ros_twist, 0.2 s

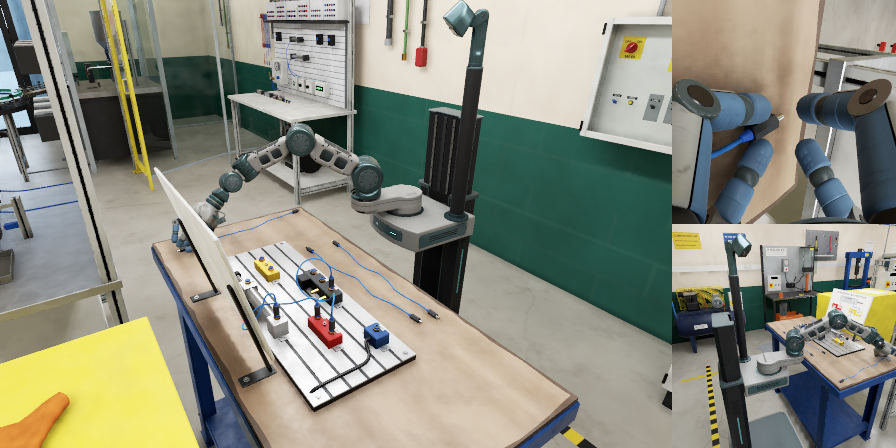R 865 -154 28, 75 15 -64, 58 -60 54, 33, tips 0 -26 156, 26 0 156, 0 26 157, -26 0 157. Base. Camera 1053 1200 706, -45 -78 -43, -87 50 -1

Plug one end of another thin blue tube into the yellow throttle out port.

twist: {linear: {x: -0.006, y: -0.001, z: -0.022}, angular: {x: 0.00, y: 0.00, z: 0.00}}
gripper: {position: 0.030}
thumb: {thumb_x: 0.000, thumb_y: 0.000, thumb_z: 0.000}
index: {index_x: -0.004, index_y: 0.000, index_z: -0.009}
middle: {middle_x: 0.000, middle_y: -0.009, middle_z: -0.009}
ring: {ring_x: 0.009, ring_y: 0.000, ring_z: -0.010}
cmd_vel: {linear: {x: 0.000, y: 0.000}, angular: {z: 0.00}}
